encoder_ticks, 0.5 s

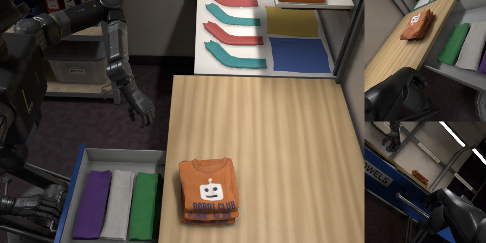R joints -17 63 -83 120 -98 -91 122, 147 -245 727, 70 0 -71, 71 1 70, 32, tips 15 24 124, 21 70 125, 4 70 126, -12 71 122, -27 73 109. L joints 94 43 -107 123 55 -59 59, 406 92 837, -12 7 -99, -84 52 14, 29, tips 15 -25 124, 21 -69 125, 4 -69 125, -13 -70 122, -28 -72 109. Torso joints 249. Base. Camera 624 -980 2009, -3 68 -74, 100 4 0
1852,2760,1099,3418,933,1011,3434,32,15,24,124,21,70,125,4,70,126,-12,71,122,-27,73,109,3122,2537,835,3449,2676,1378,2723,29,15,-25,124,21,-69,125,4,-69,125,-13,-70,122,-28,-72,109,249,0,0,2048

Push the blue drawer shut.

1857,2758,1103,3412,940,1016,3438,20,15,30,124,21,65,125,4,64,126,-12,66,122,-27,68,109,3122,2537,835,3449,2676,1378,2723,30,15,-24,124,21,-69,125,4,-69,125,-13,-70,122,-28,-72,109,249,0,0,2048
